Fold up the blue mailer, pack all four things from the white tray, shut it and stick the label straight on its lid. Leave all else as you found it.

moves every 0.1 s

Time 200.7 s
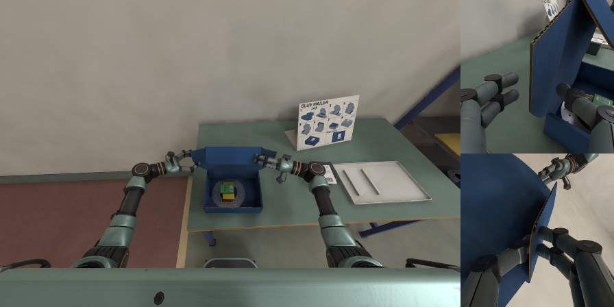C551 R535635351405502532475433430000t500490646i512508647m488505647e587626253 L462651361581526552554499416045t500531645i512470647m488470647e423625251 E500552

R503493496471499503500t500497500i500503500m500502500
R502492496470498503500t500496499i500503499m500502499
R501491496470498503500t500493499i500506499m500507498
R500491496473498504500t500486500i500514499m500516498
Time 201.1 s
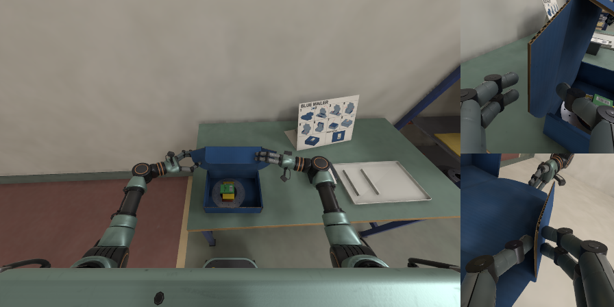C551 R535632350404510528479411459007t500487646i512513647m488510647e589625255 L462651361581526552554500416045t500531645i512470647m488470647e422625252 E500552

R500490496475499504500t500483500i500522499m500520498
R500490497478499504500i500521498m500520499
R500491498481499504500i500516498m500510500
R508490497483500504500i500502500m500503501
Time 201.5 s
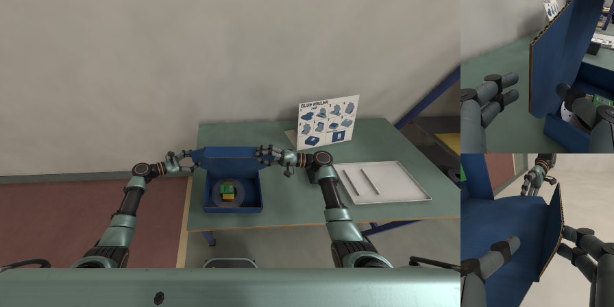C551 R535628349403514521485401496047t500470646i512536645m488531645e590624257 L462651361581526552554499416045t500531645i512470647m488470647e422625251 E500552

R524489495485500503500i500495501m500499501
R538488493486500503500
R544486492484500503500i500495501
R546484493480501504500
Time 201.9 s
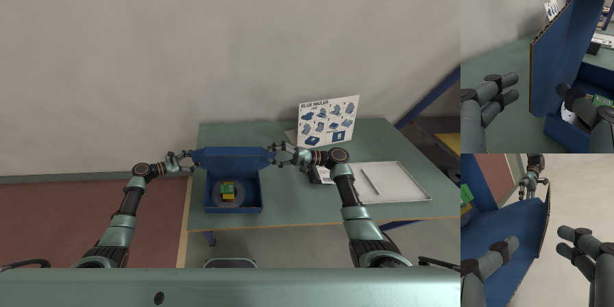C551 R547624347403515519488402516045t500469646i512532646m488531646e602619257 L462651361581526552554499416045t500531645i512470647m488470647e422625251 E500552

R548481496474502505500
R544487499470504506500
R533500504468508505500
R520514509467513504500
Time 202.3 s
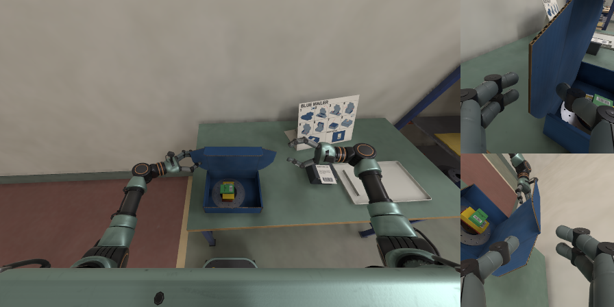C551 R566619347403515517496416554044t500469646i512530647m488531646e613611257 L462651361581526552554500416045t500531645i512470647m488470647e422625251 E500552

R509526513467518503500
R503533515468519503500
R501535516469520502500
R501535516468520501500
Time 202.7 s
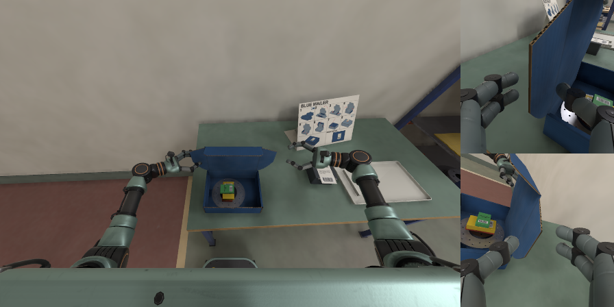C551 R571633354409525534521457588044t500469646i512530647m488531646e611613256 L462651361581526552554500416045t500531645i512470647m488470647e422625251 E500552

R501534516468520502500
R495531515472518503500
R484526511480514505500
R473519507489511507500
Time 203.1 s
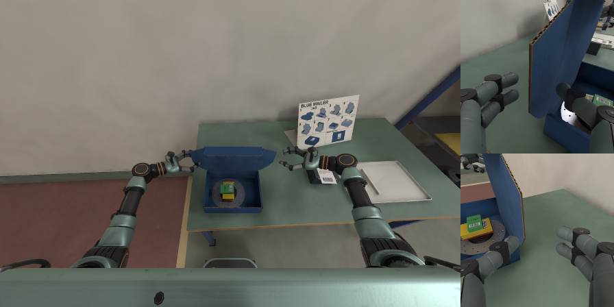C551 R568647361418537544545495589044t500469646i512530647m488531646e604617257 L462651361581526552554500416045t500531645i512470647m488470647e422625251 E500552

R467511502498507507500
R467506498503504507500
R471503498504502506500
R479502498503502505500
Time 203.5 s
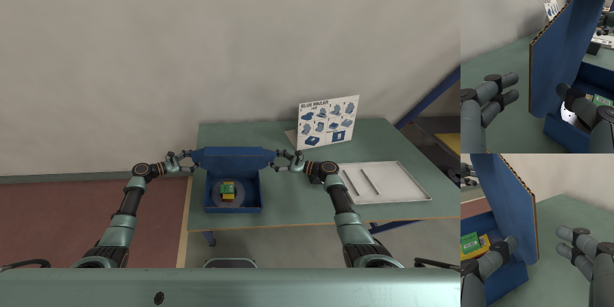C551 R555651362418528550552500586044t500469646i512530647m488531646e595623254 L462651361581526552554500416045t500531645i512470647m488470647e422625251 E500552

hold
R498499499
hold
hold
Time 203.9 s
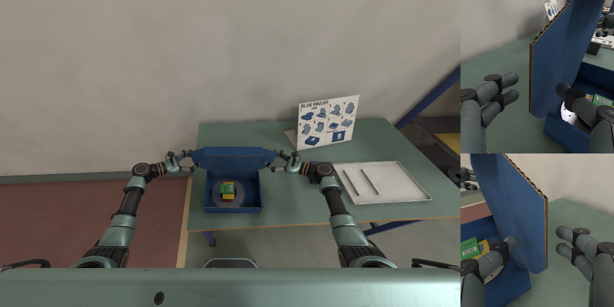C551 R552651362418526551553500585044t500469646i512530647m488530646e593624253 L462651361581526552554499416045t500531645i512470647m488470647e422625251 E500552

R500499498t500505500i500495500m500495500 Lt500495500i500505500m500506500
L500499498
R500499498501501500500t500505500i500495500 L500499497500499500500t500495500i500505500
R500499497t500505500i500495500m500496500 L500499497t500495500i500505500m500506500
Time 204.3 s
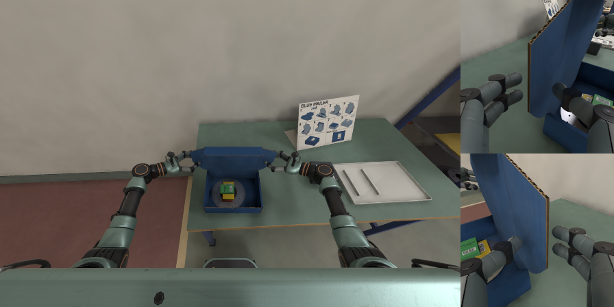C551 R552651361418525552553500585035t500474646i512525647m488526646e593624253 L462651360581526553555499416034t500526645i512475646m488475647e422625251 E500552

R500499497500501500500t500505500i500495500m500496500 L500499497t500495500i500505500m500506500
R500499497t500505500i500495500m500496500 L500499497501499500500t500495500i500505500m500506500
R500499497500501500500t500505500i500495500m500496500 Lt500495500i500505500m500506500
Rt500505500i500495500m500496500 L500499498500499500500t500495500i500505500m500506500
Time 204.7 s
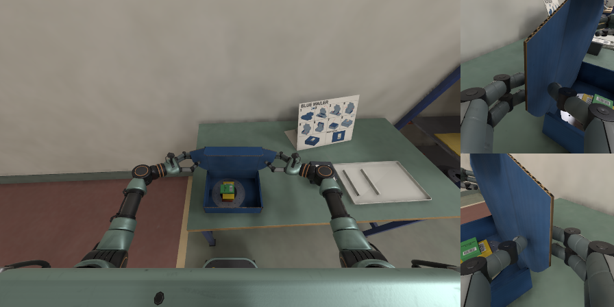C551 R552651361419526553554500584023t500480646i512519647m488521646e593624251 L462651360580526554556500417022t500520645i512480647m488482647e422625249 E500552

R500499498500501500500t500505500i500495500m500496500 L500498497t500495500i500505500m500506500
R500499498t500505500i500495500m500496500 L500499497500499500500t500495500i500505500m500506500
R499499497500501500500t500505500i500495500m500496500 L500499498t500495500i500505500m500506500
R499499497t500505500i500495500m500496500 L501499498500499500500t500495500i500505500m500506500
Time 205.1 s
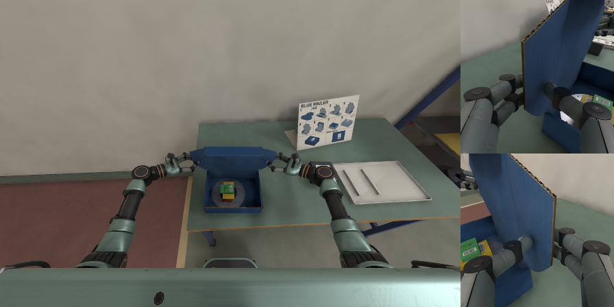C551 R552651360420526554556500583012t500486646i512514647m488517646e593624250 L462651359580526555557500418010t500514645i512486647m488488647e422626248 E500552

R500500497500501500500t500505500i500495500m500496500 L501499497t500495500i500505500m500506499
R500499497t500505500i500495500m500496500 L500499497500499500500t500495500i500505500m500501499
R500499497500501500500t500505500i500495500m500496500 L500499497t500498500i500505500
Rt500501500i500495500m500496500 L500499497500499500500t500501500i500505500
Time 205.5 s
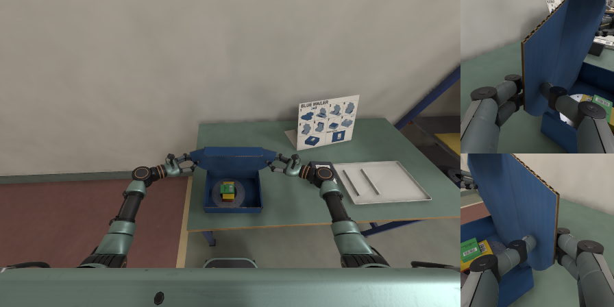C551 R552651359420526555556500583004t500490646i512509647m488514647e594624249 L462651358579526556558500418004t500511646i512491647m488489647e422626247 E500552

R500499498t500502499i500498499m500499500 Li500505500
Rt500507496i500495497m500495498 Lt500494498i500503498m500506498
Rt500513494i500492496m500492497 Lt500489496i500505497m500509497
Rt500514494i500491496m500491496 Lt500485494i500507496m500511496
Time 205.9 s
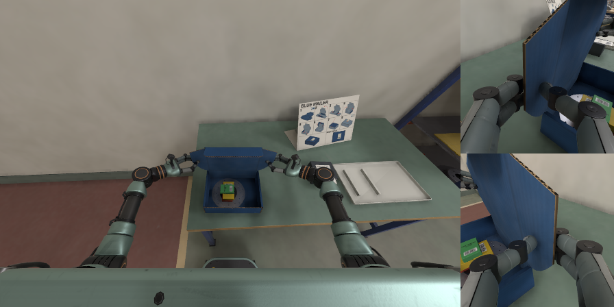C551 R552651359420526555557500582001t500492645i512508646m488512646e594624248 L463651358579526556558500419001t500510645i512493646m488490647e422626246 E500552

Rm500491496
Ri500491496 Li500508496m500511495
R500499498500502500500i500490496 L500499498500498500500
R496499492500509500500 L504500491500492500500
